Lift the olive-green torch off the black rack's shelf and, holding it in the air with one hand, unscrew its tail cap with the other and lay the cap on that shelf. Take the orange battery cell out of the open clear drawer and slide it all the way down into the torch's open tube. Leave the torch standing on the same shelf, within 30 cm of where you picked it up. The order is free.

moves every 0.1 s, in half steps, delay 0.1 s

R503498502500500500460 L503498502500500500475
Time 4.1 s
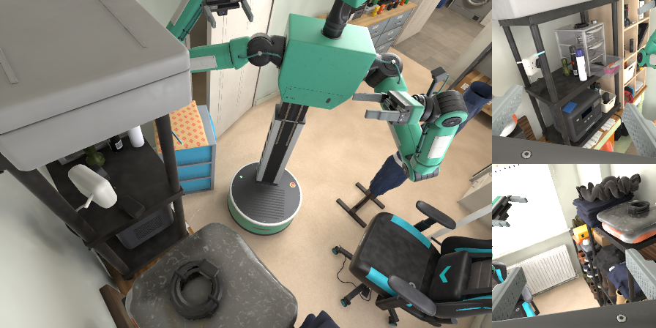C554 R509600448539518410408508461110e441669487 L592605377401514509513533593110e692677388

R495498496503498502460 L503502502
R481500488509496505460 L503506502
R466504476517496508474 L501516498501502498500
R452506465523496513500 L502524494
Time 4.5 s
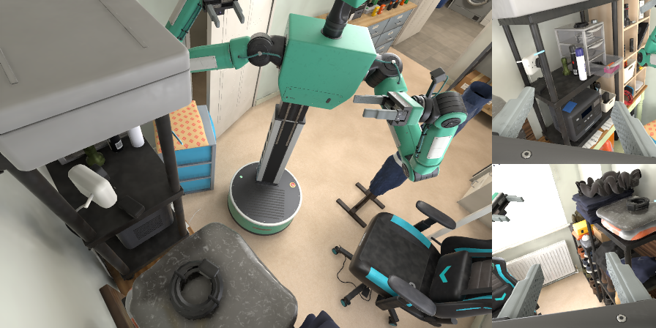C554 R506600446541522411409507460058e441669487 L592606377401514509513533593085e692678388

R440512453526496515500 L502536491504504498500
R434516445528500517500 L502544491505504497500
R432524437526506515500 L500554487505506497500
R436532432522512514500 L500564484505506497500
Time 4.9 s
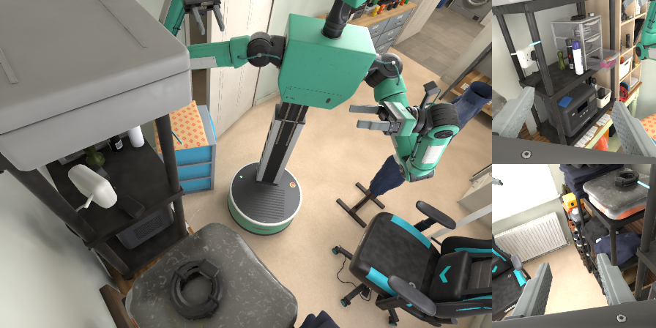C554 R491604434538545419408505460050e440666490 L591616374402516513517529594085e693684391

R443538433516518512500 L499574482507508495500
R451542433511524511500 L500580480508508493500
R458544437507526508500 L500582480508508493500
R464546439502528507500 L500582480508508493500
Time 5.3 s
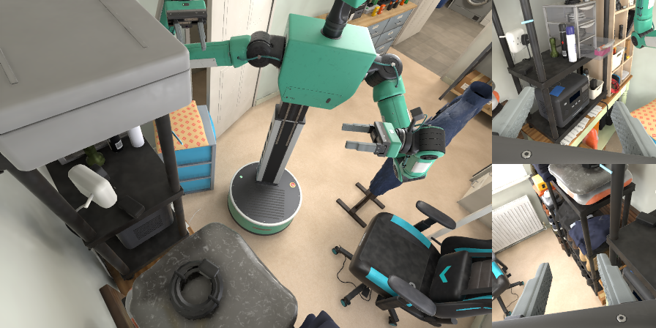C554 R479613419523555420403502474050e440667492 L591632370404519519523523594085e693692396

R469550443501530506500e506520512 L499582479508508493500
R472552442499530504500e506522515 L499582479508508493500
R472552445497528500500e509524512 L499582479508508493500
R472550448496526499500 L499582479507508495500
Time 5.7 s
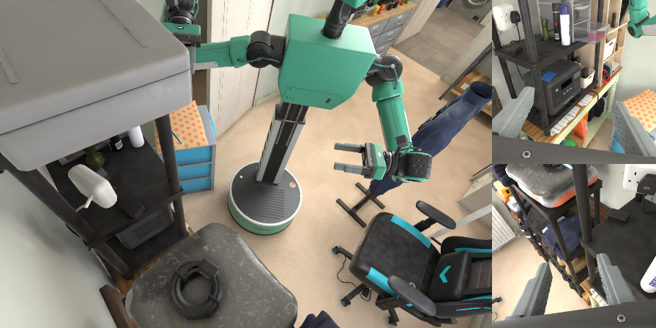C554 R473624407505556417400500493050e442671494 L590650365406521526530517594085e693698400

R473550451496526499500 L499584479508508493500e485528516
R473548451496526499500 L499584479508508493500
R471548449496528499500 L500582480508508493500
R468550450497532498500 L500582480508508493500
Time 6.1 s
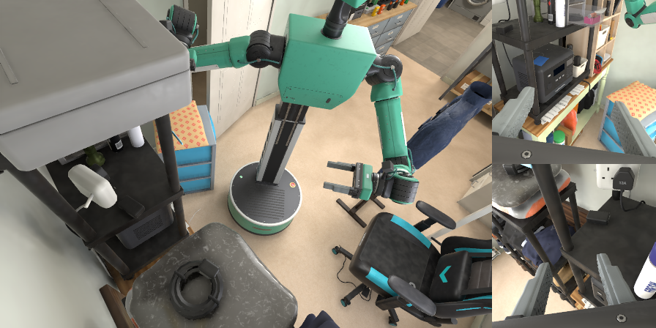C554 R466635396491554416401501512050e443675496 L589667360409524533536510593085e690703403

R466550446496538499500 L500578480507508495500
R465550444494546501500 L499574482507508495500
R465546444496550502500 L500564484507506495500
R469542445496554502500 L501554486505504497500
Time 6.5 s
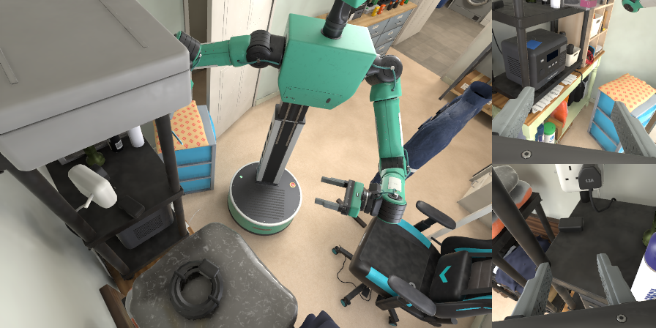C554 R458646384466553422409502541050e441667496 L588683356411525539542504591085e687706404

R471534452498554503500 L501544488502504497500
R474526465498548503500e489276469 L502532494502504497500
R480518474498542503500e511290450 L502522497502502497500
R487516477499536504500e526328431 L502518497501502498500
